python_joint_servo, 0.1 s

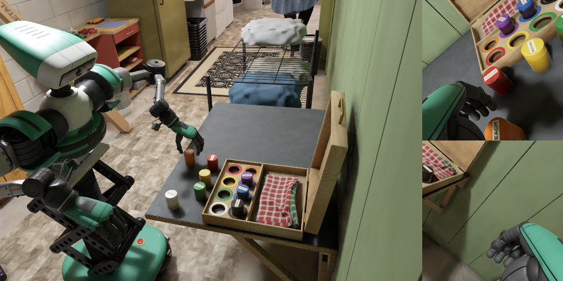R joints 95 109 -77 132 -99 53 -157, 426 -373 200, 14 2 -99, 99 9 14, 35, tips 15 22 124, 21 71 125, 4 72 125, -13 72 122, -27 73 109. L joints 79 72 -85 141 38 -76 78, 420 191 67, 1 1 -100, -100 -7 -1, 58, tips 15 -10 125, 21 -83 126, 4 -83 126, -13 -84 122, -27 -86 109. Torso joints 216. Base. Camera 881 -825 837, -28 79 -55, 96 28 -8
right.servo_j([1.654, 1.904, -1.344, 2.311, -1.724, 0.929, -2.740])
right.gripper.move(0.035)
right.move_thumb(0.015, 0.022, 0.124)
right.move_index(0.021, 0.071, 0.125)
right.move_middle(0.004, 0.072, 0.125)
right.move_ring(-0.013, 0.072, 0.122)
right.move_little(-0.027, 0.073, 0.109)
left.servo_j([1.373, 1.264, -1.484, 2.454, 0.658, -1.327, 1.369])
left.gripper.move(0.058)
left.move_thumb(0.015, -0.010, 0.125)
left.move_index(0.021, -0.083, 0.126)
left.move_middle(0.004, -0.083, 0.126)
left.move_ring(-0.013, -0.084, 0.122)
left.move_little(-0.027, -0.086, 0.109)
torso.move(0.216)
base.move(0.000, 0.000, 0.000)

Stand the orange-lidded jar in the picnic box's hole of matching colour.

right.move_index(0.021, 0.072, 0.125)
right.move_ring(-0.012, 0.071, 0.122)
left.servo_j([1.352, 1.260, -1.498, 2.447, 0.626, -1.314, 1.380])
left.move_index(0.021, -0.084, 0.126)
left.move_ring(-0.012, -0.084, 0.122)
